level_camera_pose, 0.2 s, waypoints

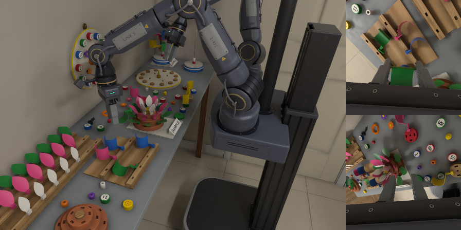R -5 441 1206, -31 88 -37, 58 48 66, 30. L -187 515 795, 11 98 -14, -45 18 88, 47. Base. Camera 680, 2 53 85, 100 -4 0
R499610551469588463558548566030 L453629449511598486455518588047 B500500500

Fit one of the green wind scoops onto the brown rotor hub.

R493608544466585459554553565030 L457628454516597482443524579037
